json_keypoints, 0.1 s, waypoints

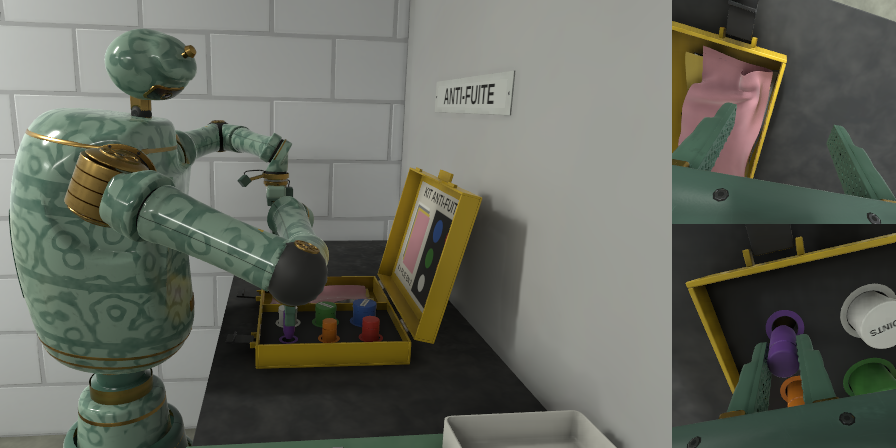R 355 -58 900, 0 -1 -100, 3 100 -1, 23. L 341 289 1005, -1 0 -100, 0 100 0, 80. Base. Camera 284 -1053 1328, 16 96 -22, 99 -16 2
{"right": {"points": [354.9, -57.5, 1020.3, 354.0, -79.8, 900.5, 355.2, -37.0, 900.2]}, "left": {"points": [341.4, 289.7, 1125.5, 340.7, 339.6, 1005.4, 340.8, 239.3, 1005.6]}, "base": [0.0, 0.0, 0.000]}

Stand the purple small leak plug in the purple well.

{"right": {"points": [354.5, -57.0, 1011.7, 354.2, -77.7, 891.9, 355.4, -38.0, 891.6]}, "left": {"points": [341.5, 289.7, 1125.5, 340.8, 339.6, 1005.4, 340.9, 239.3, 1005.6]}, "base": [0.5, -0.1, 0.000]}
